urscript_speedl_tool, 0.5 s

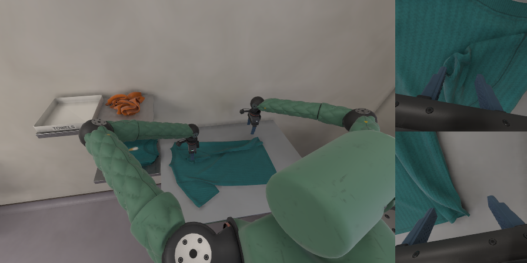R 390 846 974, 1 100 1, -5 -1 100, 90. L -23 915 777, 0 100 -1, -12 1 99, 51. Base. Camera 966, 1 67 74, 100 -2 0

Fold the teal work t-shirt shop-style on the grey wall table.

speedl(in_tool([0.000, 0.000, 0.000, 0.00, 0.00, 0.00]), a=5) # right
rq_move(45) # right
speedl(in_tool([0.004, 0.007, 0.069, 0.00, 0.00, 0.00]), a=5) # left
rq_move(137) # left
set_base([0.000, 0.000, 0.000])
